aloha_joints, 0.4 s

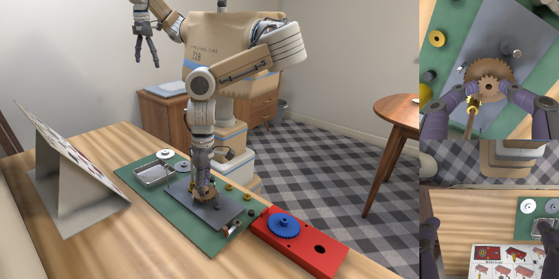R joints 143 21 -104 120 -69 45 101, 288 -153 338, 0 0 -100, 0 100 0, 126, tips 0 -74 146, 0 74 147. L joints 97 38 -117 86 -67 5 -8, 425 336 63, 0 0 -100, 83 55 0, 23, tips 0 19 145, 0 -20 146. Torso joints 503. Base. Camera 801 765 522, -60 -65 -47, -73 68 0
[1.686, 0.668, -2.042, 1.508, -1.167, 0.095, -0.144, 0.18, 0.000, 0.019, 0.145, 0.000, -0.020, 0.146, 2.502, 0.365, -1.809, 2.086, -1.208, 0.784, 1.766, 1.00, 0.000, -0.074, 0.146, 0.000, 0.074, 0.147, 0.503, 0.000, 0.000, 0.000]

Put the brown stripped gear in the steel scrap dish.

[1.949, 0.677, -2.084, 1.604, -1.283, 0.264, -0.093, 0.06, 0.000, 0.009, 0.141, 0.000, -0.002, 0.140, 2.504, 0.365, -1.809, 2.085, -1.209, 0.786, 1.765, 1.00, 0.000, -0.074, 0.146, 0.000, 0.074, 0.147, 0.502, 0.000, 0.000, 0.000]
